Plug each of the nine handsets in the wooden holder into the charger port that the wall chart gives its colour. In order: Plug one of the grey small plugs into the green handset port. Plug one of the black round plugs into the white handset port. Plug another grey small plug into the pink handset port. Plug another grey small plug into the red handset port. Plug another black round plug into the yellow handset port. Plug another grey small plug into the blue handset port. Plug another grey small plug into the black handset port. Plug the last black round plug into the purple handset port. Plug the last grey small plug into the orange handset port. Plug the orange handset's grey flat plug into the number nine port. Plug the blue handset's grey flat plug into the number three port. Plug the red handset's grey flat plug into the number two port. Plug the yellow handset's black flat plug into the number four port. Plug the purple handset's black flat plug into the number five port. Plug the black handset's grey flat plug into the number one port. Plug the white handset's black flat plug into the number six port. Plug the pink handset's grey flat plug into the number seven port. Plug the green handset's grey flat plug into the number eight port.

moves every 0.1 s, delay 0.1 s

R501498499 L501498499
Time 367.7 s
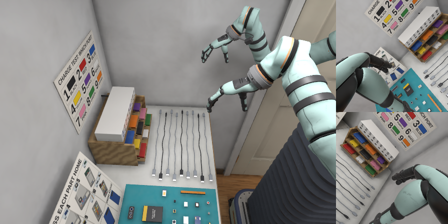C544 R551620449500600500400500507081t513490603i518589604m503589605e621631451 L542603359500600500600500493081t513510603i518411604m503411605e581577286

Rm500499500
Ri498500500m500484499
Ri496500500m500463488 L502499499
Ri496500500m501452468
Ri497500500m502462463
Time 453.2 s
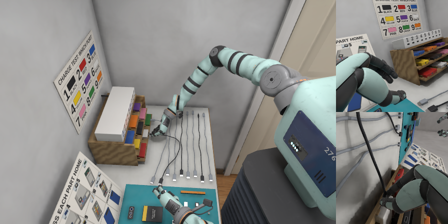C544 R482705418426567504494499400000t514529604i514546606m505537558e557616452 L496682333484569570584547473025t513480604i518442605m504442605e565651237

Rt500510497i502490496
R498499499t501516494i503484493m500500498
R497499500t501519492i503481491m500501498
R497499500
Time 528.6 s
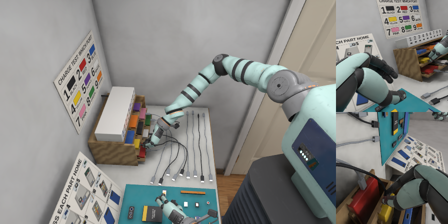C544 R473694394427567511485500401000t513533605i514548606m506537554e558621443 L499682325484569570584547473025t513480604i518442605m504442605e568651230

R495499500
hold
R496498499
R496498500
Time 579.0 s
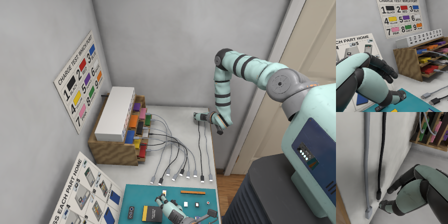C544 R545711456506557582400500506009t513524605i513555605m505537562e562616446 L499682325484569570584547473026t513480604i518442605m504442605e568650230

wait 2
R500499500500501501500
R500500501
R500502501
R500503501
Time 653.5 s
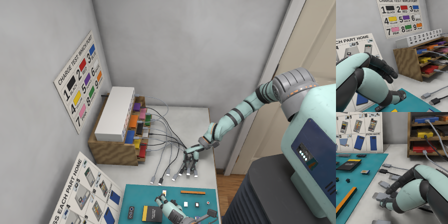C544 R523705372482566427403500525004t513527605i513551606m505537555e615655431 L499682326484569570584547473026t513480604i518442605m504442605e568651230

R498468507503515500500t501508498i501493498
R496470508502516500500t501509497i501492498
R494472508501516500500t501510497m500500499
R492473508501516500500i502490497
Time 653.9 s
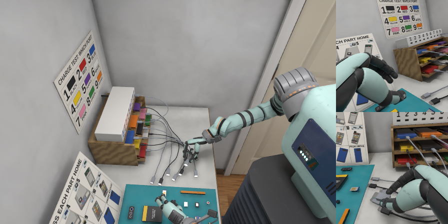C544 R521692375466568435411500546003t513528605i513551606m505537556e626661417 L499682325484569570584547473026t513480604i518442605m504442605e568651230

R491473507501516500500m500500498
R490475507501517499500
R489477508501517499500m500501498e490517467
R487477508501516500500e483514476
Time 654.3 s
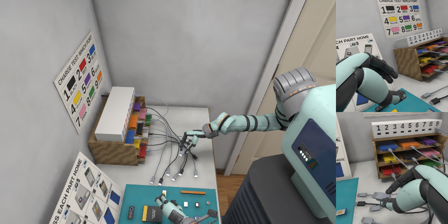C544 R516682380452569446425501567003t513529605i514551606m505537554e625669402 L499682325484569570584547473026t513480604i518442605m504442605e568651230

R485479508501516500500e478513482
R484481509502517499500e474512485
R484483510502517499500e471511486
R483484510501516500500e469510487
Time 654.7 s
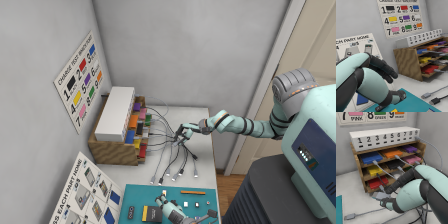C544 R508674385441571460444500583003t513529605i514551606m505538553e614674395 L499682325484569570584547473026t513480604i518442605m504442605e568650230

R481486511501516500500e466508490
R478487512501516499500e461506495
R474488513501516499500e457503499
R471489514501517500500e454500502
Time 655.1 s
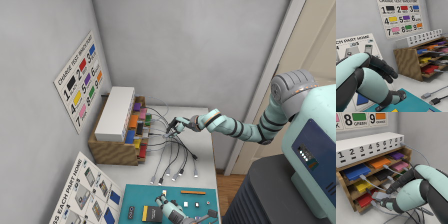C544 R498669391435572476466500594003t513529605i514551606m505538553e598676393 L499682325484569570584547473026t513480604i518442605m504442605e568651230

R468489515500517500500e452497503
R465491515500516500500e451494501
R465492514501516500500t502509497e454492494
R466494511501514499500e458491488
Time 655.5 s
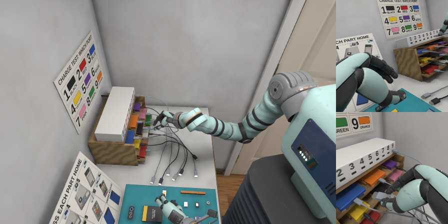C544 R483666399431572493490500600003t513528605i514551606m505538553e577674393 L499682325484569570584547473026t513480604i518442605m504442605e568651230

R469497507500512500500e464490488
R473502505500508500500
R478504504500505500500
R483505503500503500500
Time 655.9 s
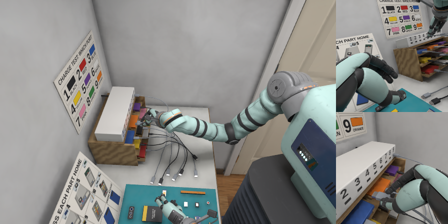C544 R470667402431573503504500600004t514528605i514551606m505538553e565670390 L499682325484569570584547473026t513480604i518442605m504442605e568651230

R487504501501502501500
R492502500500502501500
R496500500500501500500t501507498i500492497
Rt501505499i500494498m500499501
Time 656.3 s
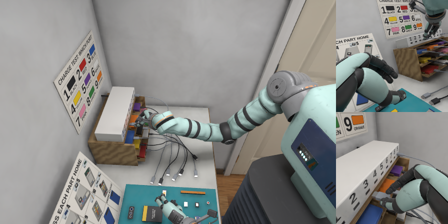C544 R466668403431572505507500600004t514528605i514551606m505538553e561668389 L499682325484569570584547473026t513480604i518442605m504442605e568651230

Rm500499502
Rt500506499m500499503
hold
hold
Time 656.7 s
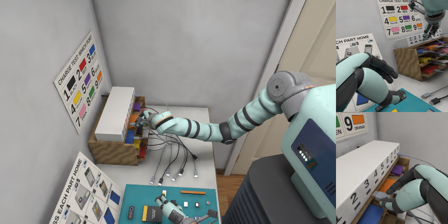C544 R466668403431572505507500600004t515528605i513551606m505537556e561668389 L499682325484569570584547473026t513480604i518442605m504442605e568651230

hold
hold
R501498500
R500498500501499501500
R498498500502498502500
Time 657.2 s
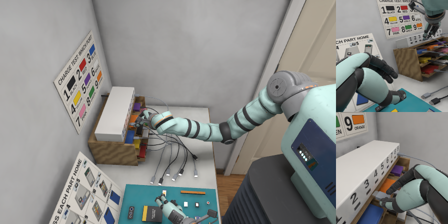C544 R465668403431572505506499600004t514528605i513551606m505537556e561668390 L499682325484569570584547473026t513480604i518442605m504442605e568651230

R498498500502497502500
R498498501502497501500
R498498501502497501500
hold
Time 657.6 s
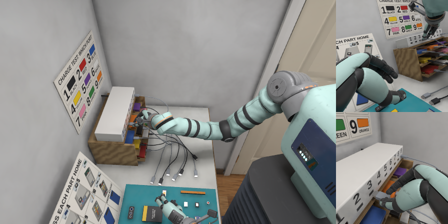C544 R464668403429571504502496600004t514528605i513551606m505537556e562668392 L499682325484569570584547473026t513480604i518442605m504442605e568651230

R500498499500499501500
Rt499506498m500500501
hold
hold
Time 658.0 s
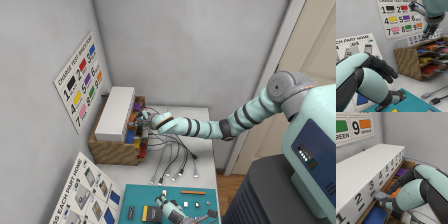C544 R464668403429570504501496600004t514528605i513551606m505537557e562668393 L499682325484569570584547473026t513480604i518442605m504442605e568651230

R501499500
hold
R500499500
hold
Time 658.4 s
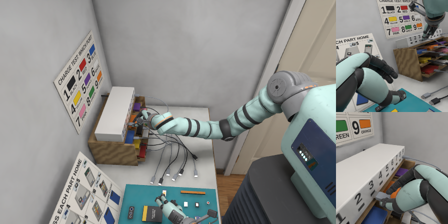C544 R463669403429570504501496600004t514528605i513551606m505537557e562668393 L499682325484569570584547473026t513480604i518442605m504442605e568651230

R499498500
R499498500
R499498500
R499498500
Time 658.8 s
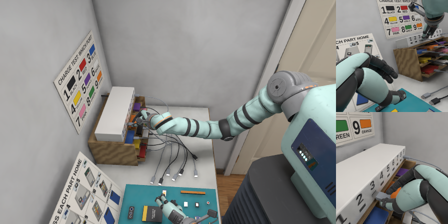C544 R463668403429570504501496600004t513528605i513551606m505537557e561668393 L499682325484569570584547473026t513480604i518442605m504442605e568651230

hold
hold
hold
hold
R500499499499501500500
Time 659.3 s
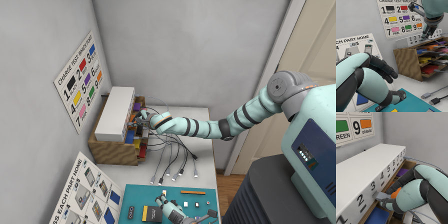C544 R462668403429570504501496600004t513528605i513551606m505537557e561668393 L499682325484569570584547473026t513480604i518442605m504442605e568651230

R500499499498503500500t501512496i502488496
R500499499497504500500t502520492i503480492m500500499
R500499499497503500500t504529487i506472486m500500498
Rt504531484i506468482
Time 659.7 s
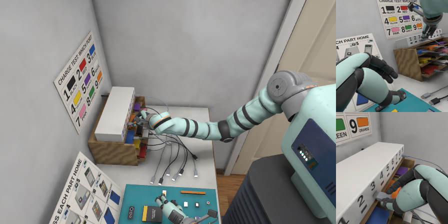C544 R462669403429570504506500600002t513530604i514551606m505537556e560668390 L499682325484569570584547473026t513480604i518442605m504442605e568651230

Rm500500498
Rt505530484m500501498
hold
Rt505530485m500501498
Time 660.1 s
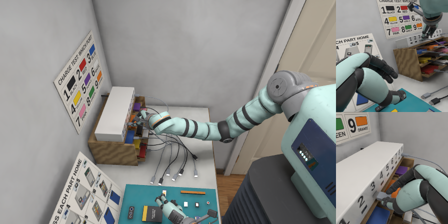C544 R462669403429570504506500600001t513530604i513551606m505538554e560668390 L499682325484569570584547473026t513480604i518442605m504442605e568651230

hold
R500499499500501501500
R499499499500502501500
R497498499499503500500
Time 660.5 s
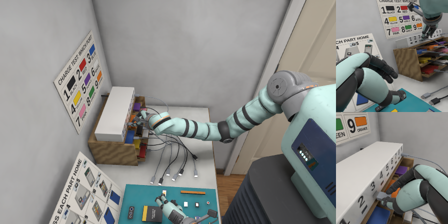C544 R462669403428570505507500600002t513530604i513551606m505538553e559667389 L499682325484569570584547473026t513480604i518442605m504442605e568651230

R497498498499504500500
R497499498499504500500
R497500499499504500500
R497499498499504500500
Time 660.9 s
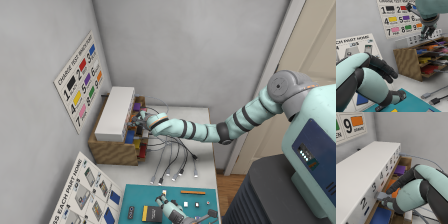C544 R461668403429570508513502599002t512530604i513551606m505538553e557667386 L499682325484569570584547473026t513480604i518442605m504442605e568651230

R497499499499503500500
R496500500
hold
R497499500t507530485i506469483
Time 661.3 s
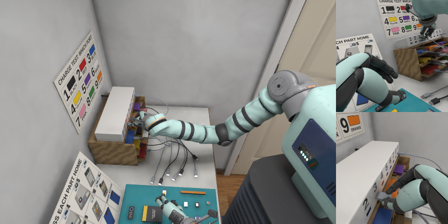C544 R461668403429570510516503599002t511530604i513551606m505538553e556666385 L499682325484569570584547473026t513480604i518442605m504442605e568651230

R496499499
hold
R496500500
R496500500
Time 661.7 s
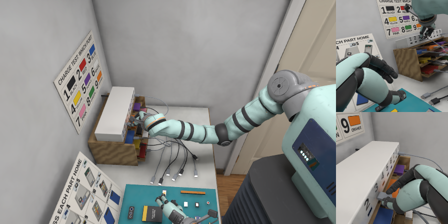C544 R460668402429570510516503599002t512530604i513551606m505538553e555666385 L499682325484569570584547473026t513480604i518442605m504442605e568651230

hold
R497499500
R496499500
hold
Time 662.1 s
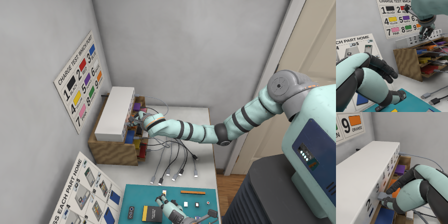C544 R460668403429570510516503599002t512530604i513551606m505538553e555665385 L499682325484569570584547473026t513480604i518442605m504442605e568651230

R496500499
Rt508530485
R496500500
hold
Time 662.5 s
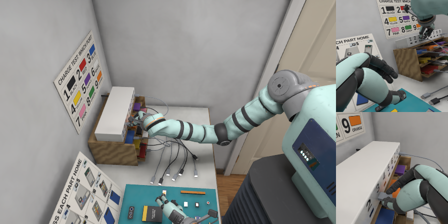C544 R460668403429570510516503599002t511530604i513551606m505538553e555665385 L499682325484569570584547473026t513480604i518442605m504442605e568651230

hold
R496500499
hold
Rt509527487i506471485
R498500500500498501500t508521491i504477490
R499500500500496501500t508517493i503480492
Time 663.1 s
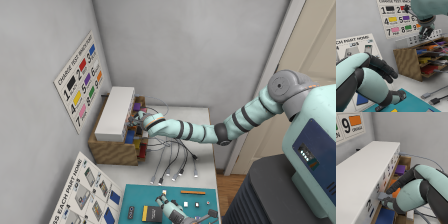C544 R460668403429570510516503599002t512530604i513551606m505538553e555666385 L499682325484569570584547473026t513480604i518442605m504442605e568651230

R501500500500495500500t507514495i503483494
R502499500500495500500t506512496i499484494
R504499501t498505498i495497498
R505500501t498504499
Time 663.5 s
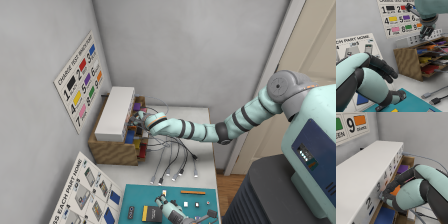C544 R460668402429570505509502600000t516535603i516543603m505538553e557667388 L498682325484569570584547473026t513480604i518442605m504442605e568651230

R505500501t498500501i499502502m500499510
R501498500
Rt500501501i499501502
Rt500503501i500498501
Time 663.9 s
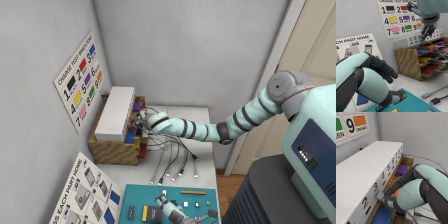C544 R461668402428570505509502600000t512534604i514544605m505537561e558667387 L499682325484569570584547473026t513480604i518442605m504442605e568651230

Rt501501500i500499500
Rt501506498i501494498m500500499
Rt501510497i501491497m500500497
Rt501508498i500496498
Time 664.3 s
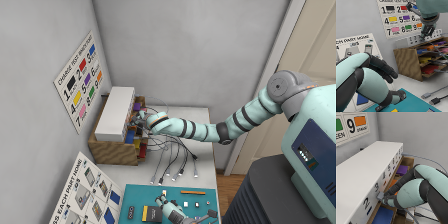C544 R461668402429570505509502600000t512533605i515541605m505537562e558667387 L499682325484569570584547473026t513480604i518442605m504442605e568651230

Rt501506499i500499500
Rt501505499
R501498500t501502499i500503500m500500501
R500497500m500500502
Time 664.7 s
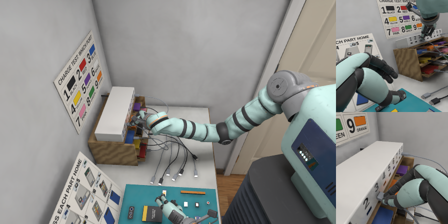C544 R461668402429570505509502600000t512533605i514542605m505537559e558667387 L499682325484569570584547473026t513480604i518442605m504442605e568651230

Rt501495499i499508500m500500503
R501498500t501490499i498514500
Rt501490500i498515500
R501498500i498515499
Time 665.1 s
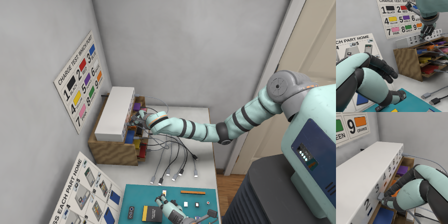C544 R461667402429570505509502600002t513528604i514549605m505537562e557667387 L499682325484569570584547473026t513480604i518442605m504442605e568651230

Rt500496500
Ri500502500
Ri500498501
hold
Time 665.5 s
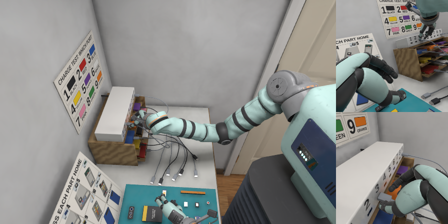C544 R460667402429570505509502600013t513522604i512559605m505537562e557667387 L499682325484569570584547473026t513480604i518442605m504442605e568651230

R501499500
R501500500
R501501501501500501500
R501502501502499501500
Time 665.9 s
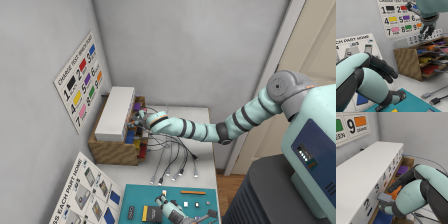C544 R460668403428570505509502600012t513522604i512557605m505537562e558667388 L499682325484569570584547473026t513480604i518442605m504442605e568651230

R502502501
R502502501501500500500
R501501501501500500500
hold
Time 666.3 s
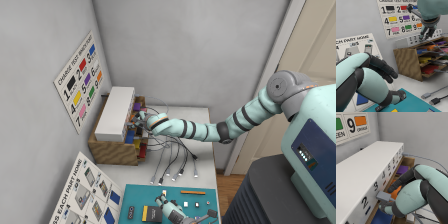C544 R461670403428569506509500600012t513522604i512557605m505537562e559667389 L499682325484569570584547473026t513480604i518442605m504442605e568651230

hold
Rt500503500i500495500
Rt500504500i501494500
Rt500504500i501494500
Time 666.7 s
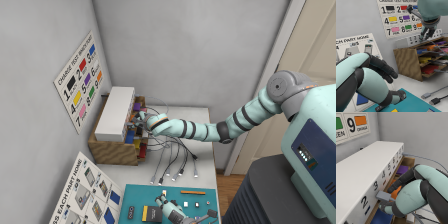C544 R460670403428569506508500600009t513524604i513554606m505537562e559667389 L499682325484569570584547473026t513480604i518442605m504442605e568651230

Rt500504500i501494500
Rt500504500i501494500
Rt500501500i500497499
Rt500506498i501493497m500500499
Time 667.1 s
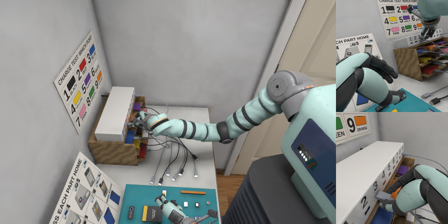C544 R461670403428569506509500600005t513526605i513550606m505537562e559667389 L499682325484569570584547473026t513480604i518442605m504442605e568651230

R501499499t501511496i502488495m500500497
Rt501514495i502487495
Ri502487495m500500497
Rm500500497
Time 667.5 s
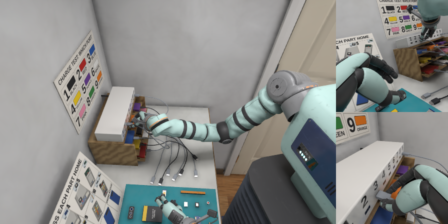C544 R460670403428569506509500600003t513527604i513550605m506537559e559667389 L499682325484569570584547473026t513480604i518442605m504442605e568651230

hold
Rm500500497
Rt501516494i503483493
R503497500500500498500t502520493i504480491m500500497
R504497500500499497500i504479491
R505497500500499497500t501520492m500500498
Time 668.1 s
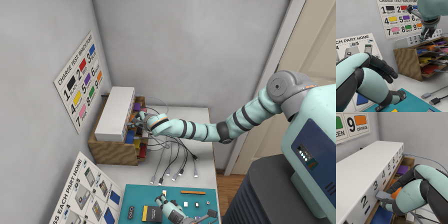C544 R461670403429571506508500600003t514527604i513549605m506537555e558667388 L499682325484569570584547473026t513480604i518442605m504442605e568651230

R506497500500500496500m500500498
R506497500500500496500
R507496499501500496500
R508496499501500497500
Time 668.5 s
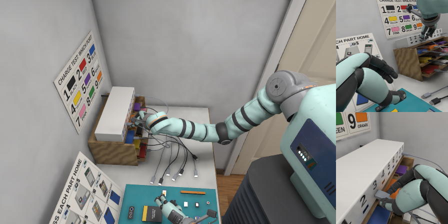C544 R461670403433574505507499600003t515527604i513549605m506537553e557667387 L498682325484569570584547473026t513480604i518442605m504442605e568651230

R507497500500499497500
R506497500
hold
hold
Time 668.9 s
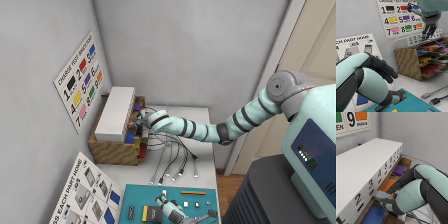C544 R464669403436576505506499600003t513527604i513549605m506537553e558667386 L499682325484569570584547473026t513480604i518442605m504442605e568651230

hold
hold
hold
hold
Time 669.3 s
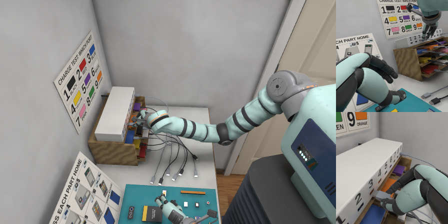C544 R463669403436577505507499600003t513527604i513549605m506537553e558667386 L499682325484569570584547473026t513480604i518442605m504442605e568651230

Rt501521492i504479490
R501498499500502500500t502528487i506472485
R500498499500504499500t503529486i506471484
R500498499500504499500t503530485i506470483
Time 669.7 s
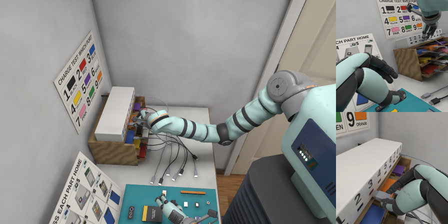C544 R463669403436577506508499600003t512528604i513549605m506537553e557667385 L499682325484569570584547473026t513480604i518442605m504442605e568651230

R500498499500504499500t504530485
R500498499500503499500
R500498500
R500498500
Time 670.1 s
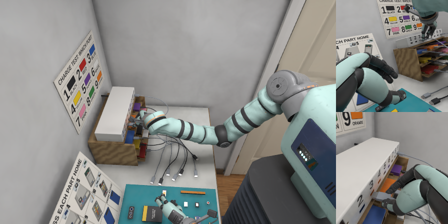C544 R463669403438578509513499599002t510528604i514549605m506537553e555666383 L499682325484569570584547473026t513480604i518442605m504442605e568651230

R499498500
R499498500t508530486
R499498500
hold
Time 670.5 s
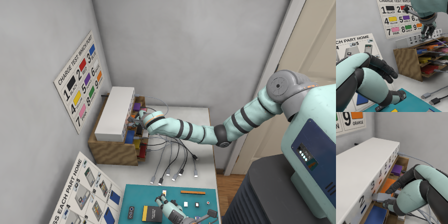C544 R462669403438578509513499599002t508528604i514549605m506537553e554665383 L499682325484569570584547473026t513480604i518442605m504442605e568651230

hold
Rt510530485
hold
hold
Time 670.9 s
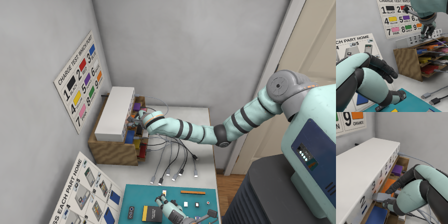C544 R462669403438578509513499599002t509528604i514549605m506537553e554665383 L499682325484569570584547473026t513480604i518442605m504442605e568651230

R502498500t509524490i504477489m500501499
R503499500t508519493i503481492
R504499500t507516495i502484494
Rt504514496i502486495
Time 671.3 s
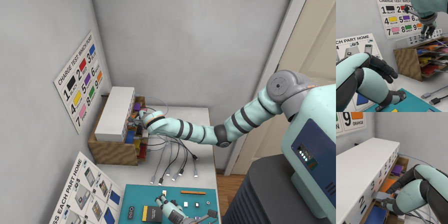C544 R463669403438578509513499599004t514527604i513549605m506538552e555666383 L499682325484569570584547473026t513480604i518442605m504442605e568651230

R502498500t501512496i502488495
Rt499511497i502488496
Rt499510497i502489496
Rt498510497
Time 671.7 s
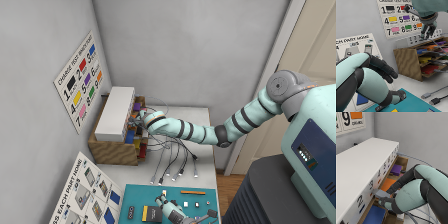C544 R463669403438578509513499599004t516527605i513549606m506538552e555666383 L499682325484569570584547473026t513480604i518442605m504442605e568651230

Rt499510497i502490497
Rt499509497
Rt499509497
hold
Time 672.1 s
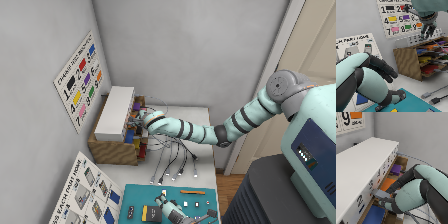C544 R463669403438578509513499599004t515527604i514550606m506538552e555666383 L499682325484569570584547473026t513480604i518442605m504442605e568651230

Ri501490497
hold
hold
R502499499
